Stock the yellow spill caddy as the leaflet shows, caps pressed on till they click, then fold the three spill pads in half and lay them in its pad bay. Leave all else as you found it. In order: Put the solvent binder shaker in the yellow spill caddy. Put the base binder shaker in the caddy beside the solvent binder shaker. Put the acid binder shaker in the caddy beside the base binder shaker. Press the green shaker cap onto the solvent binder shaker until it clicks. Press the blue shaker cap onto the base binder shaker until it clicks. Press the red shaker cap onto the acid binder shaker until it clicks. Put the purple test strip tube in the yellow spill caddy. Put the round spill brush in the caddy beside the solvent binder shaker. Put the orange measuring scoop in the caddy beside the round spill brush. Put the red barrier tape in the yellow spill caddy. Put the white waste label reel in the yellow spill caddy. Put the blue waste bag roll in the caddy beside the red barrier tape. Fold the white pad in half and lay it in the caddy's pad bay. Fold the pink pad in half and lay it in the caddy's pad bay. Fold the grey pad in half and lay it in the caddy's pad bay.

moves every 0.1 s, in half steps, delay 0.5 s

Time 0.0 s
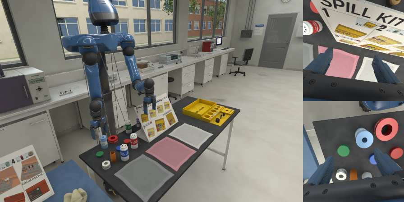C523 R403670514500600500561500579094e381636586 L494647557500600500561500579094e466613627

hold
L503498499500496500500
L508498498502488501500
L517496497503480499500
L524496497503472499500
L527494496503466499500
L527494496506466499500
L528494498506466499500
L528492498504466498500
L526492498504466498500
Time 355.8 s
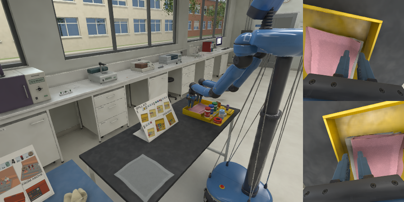C523 R628686693495600505574507433021e692628638 L598686660496600505426494567022e629620583

R535464467503500502500 L535464467503500504500
R536464465503500504500 L535462467
R533466470 L533466470502500501500
R526474478502500501500 L524474477502500501500
R515484486 L515484486
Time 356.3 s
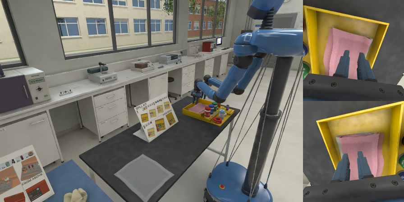C523 R638675685492599507574511433021e701633631 L607675652493600507427490567022e635627573

hold
hold
hold
hold
hold
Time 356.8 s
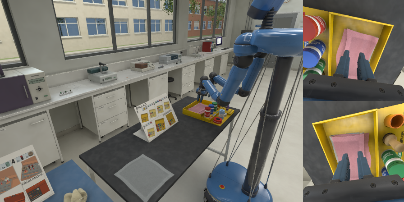C523 R646666677489599510573514433021e709636623 L616666644491599509427487567022e640631565

R503498499
L501498498
hold
hold
hold
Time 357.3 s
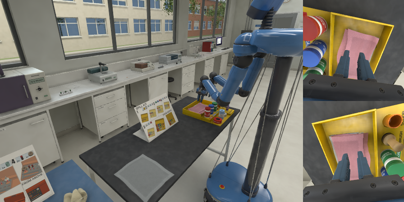C523 R646666677490599509573514433021e710636623 L616666644491599509427487567022e640631565

B500502500
B499507500
B498512500
B496517500
B496521500
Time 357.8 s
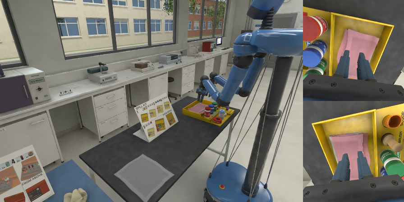C523 R647666677490599509573514433021e710636623 L616665644491599509427487567022e640631564

B495526500
B494530500
B494533500
B493537499
B492541499
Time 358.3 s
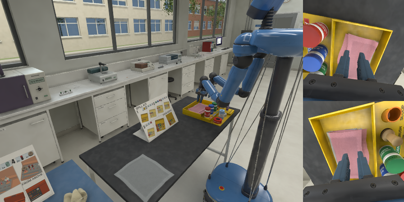C523 R644666672489599509573514433021e707636619 L613665639491599509427487567022e637631560

B491545500
B491547500
B491550500
B491552500
B490554500
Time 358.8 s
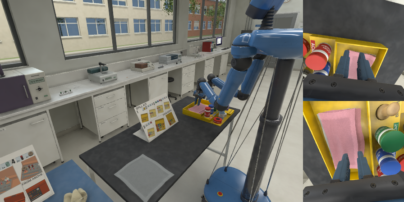C523 R634666656490599509573514433021e698636604 L603665623491599509427487567022e628631546

B489555499
B489557499
B489558500
B489558500
B489558500
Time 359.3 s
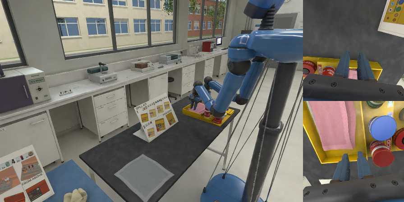C523 R619666632490599509573514433021e683636581 L588665599491599509427487567022e613631523

B489558500
L502500501 B489557500
R500500500 B490555499
B490554499
B490553500
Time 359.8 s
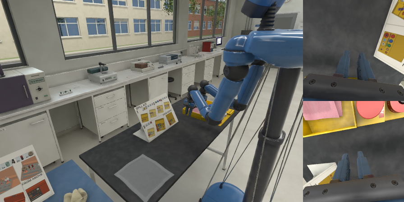C523 R602666605490599509573514433021e666636553 L571665572491599509427487567022e596631495

B490551500
B491547500
B492544500
B492541500
B493538500
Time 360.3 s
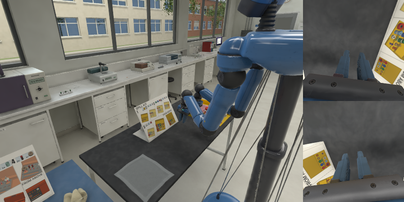C523 R585666578490599509573514433021e650636526 L554665545491599509427487567022e579631468

B493534500
B494530500
B495526500
B496522500
B497517499
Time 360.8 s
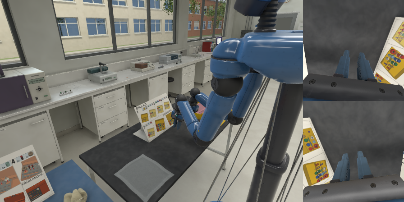C523 R571666556490599509573514433021e635636504 L541665523491599509427487567022e565631446

B498512499
B499507500
B499503501
B500505500
B500513500
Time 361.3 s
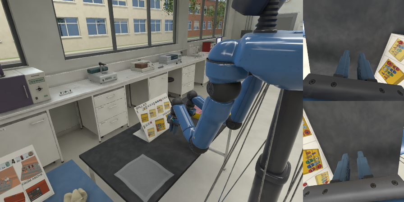C523 R563666543490599510573514433021e627636490 L533665510491599509427487567022e557631432

B500523500
B500532500
B500540500
B500546501
B500551501
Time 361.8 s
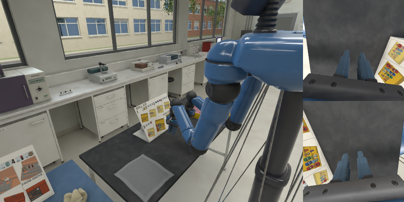C523 R562666541489599509573514433021e624636487 L531665508491599509427487568022e554631429

B500555500
B500557500
B500558500
B500559501
B500557501
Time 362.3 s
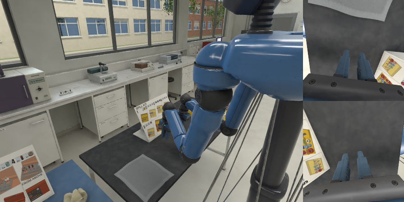C523 R547666525490599509573514433021e612636473 L516665492491599509427487567022e542631415

B500553500
B500549500
B500543500
B500536500
B500528500
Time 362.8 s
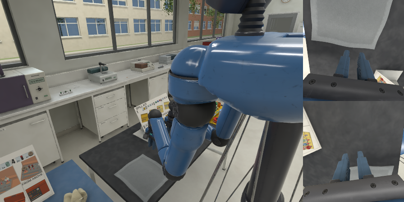C523 R525666501490599509573514433021e590636450 L494665468491599509427487567022e520631392

B500520501
B500511500
hold
hold
hold
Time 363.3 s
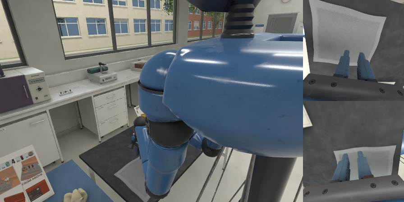C523 R508666483490599510573514433021e572636431 L477665450491599509427487567022e502631373

hold
hold
hold
R493512492499500497540 L493512492499500497540 B500500500
R492528486497500496500 L492528486497500496500
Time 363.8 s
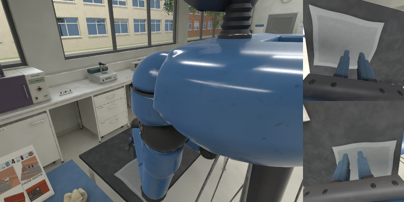C523 R506666481490599509573514433021e568636427 L475665448491599509427487567022e498631368

R488544480496500495500 L488544480496500495500
R483556472492500493500 L482556474494500494500
R478560469493500492500 L478562469492500493500
R476558468493500492500 L478562469492500493500
R482560471492502493500 L481562473495500493500
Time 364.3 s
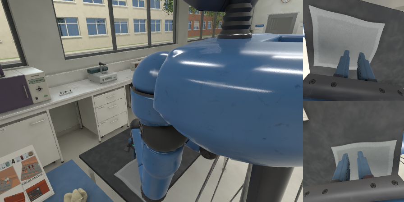C523 R505668480491599509573513433021e568636427 L474667446492599508427489567022e498631368

R486562476494502494500 L483564477497500494500
R490564485 L490566485497500496500
R495564493 L497564494
R499554497 L499552497
R500538500 L501538498
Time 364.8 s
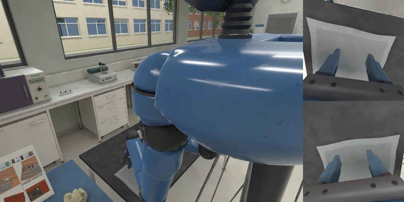C523 R500683472498600502574503432061e567635426 L469683439498600502426497568062e497633364

R500518500 L500520500
hold
hold
hold
hold
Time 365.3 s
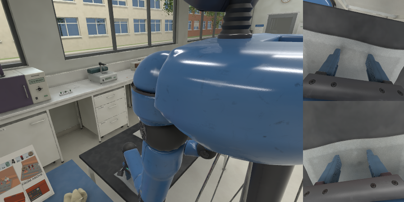C523 R498700469500600500573500432061e565635426 L467700437501600500426500568062e496633362

R500502500 L500502500
R500504500 L500506500
L500506500
R500502500 L501506498
hold
R500504500
hold
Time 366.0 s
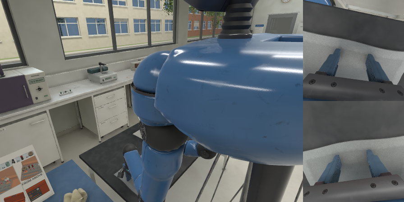C523 R498702469500600500573500432061e565635426 L467702437501600501426500568062e496633363

hold
R500504500
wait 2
R500504500500500500497 L500506500498500499497
hold
L500508500500500500500
hold
R500504500500500500497 L501506498500500500497
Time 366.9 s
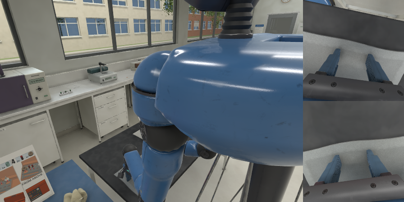C523 R498702469500600501573501432061e565635427 L467702437500600501426500568062e496633363

hold
R500504500500500500497 L500506500500500500497
hold
R499504502500500500497 L500508500500500500497
hold
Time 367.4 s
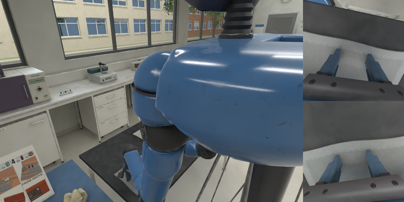C523 R498702469500600501573501432059e565635426 L467702437500600501426500568060e496633363

R499506502500500500497 L498506499498500499497
hold
R499504502500500500497 L500506500500500500497
hold
R500504500500500500497 L501506498500500500497
